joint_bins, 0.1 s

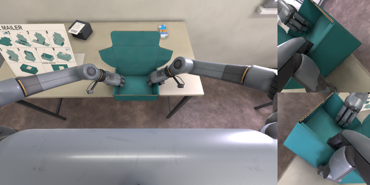R joints 45 57 -81 87 -70 33 103, 460 -102 832, 10 -3 -99, 0 100 -3, 21, tips 16 32 121, 26 69 124, 6 69 124, -14 68 121. L joints 34 62 -71 92 -77 28 96, 464 139 826, 28 2 -96, 0 100 3, 51, tips 16 -2 124, 26 -70 125, 6 -70 125, -15 -70 121. Torso joints 752. Base. Head 0 65. Camera 108 2 1484, 42 0 -91, 0 -100 0

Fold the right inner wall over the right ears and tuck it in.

128 128 128 128 128 128 128 13 128 129 128 128 128 128 128 127 128 128 128 128 128 128 128 128 128 128 128 127 128 128 128 128 129 128 128 129 128 128 130 128 128 128 128 128 128 128
